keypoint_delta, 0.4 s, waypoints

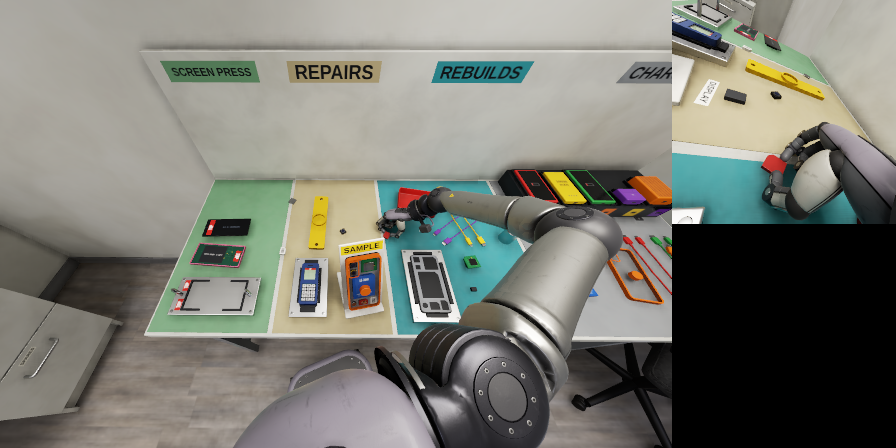R 165 624 395, -18 94 -29, -84 0 54, 7, tips 14 25 91, 15 52 92, 5 37 55, -8 34 50. Base. Head -21 55. Camera 625, 0 82 57, 100 0 0

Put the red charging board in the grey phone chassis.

R500485500497501503505501498t500502499i500498499m500500501r500501501 B500500500
